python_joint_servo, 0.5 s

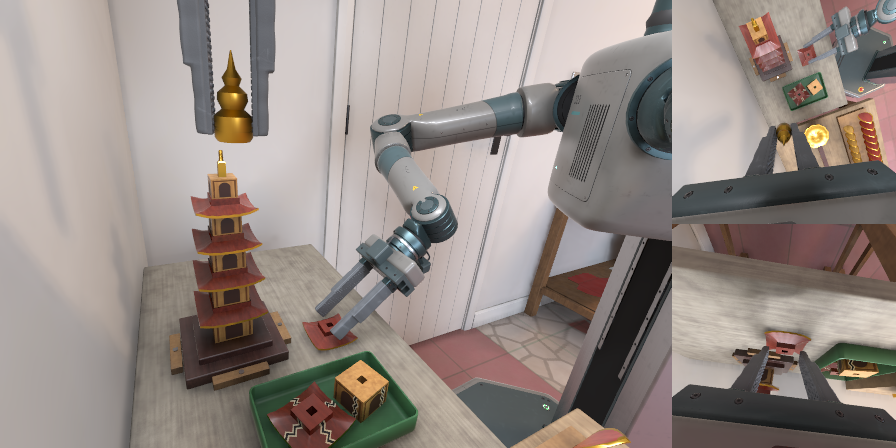R joints 77 -3 -113 109 17 -69 94, 514 244 33, 58 50 -65, -66 75 0, 55. L joints -30 123 38 94 118 -91 141, 542 487 377, 0 1 -100, -88 -47 0, 26. Torso joints 620. Base. Camera 403 718 396, 22 -91 -35, -96 -26 6
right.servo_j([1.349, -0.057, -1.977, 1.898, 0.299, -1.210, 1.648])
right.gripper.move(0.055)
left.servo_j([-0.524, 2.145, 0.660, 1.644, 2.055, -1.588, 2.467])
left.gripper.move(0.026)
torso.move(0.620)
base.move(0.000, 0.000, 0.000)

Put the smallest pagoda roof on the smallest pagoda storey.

right.servo_j([1.346, -0.059, -1.977, 1.890, 0.299, -1.204, 1.646])
right.gripper.move(0.019)
left.gripper.move(0.000)
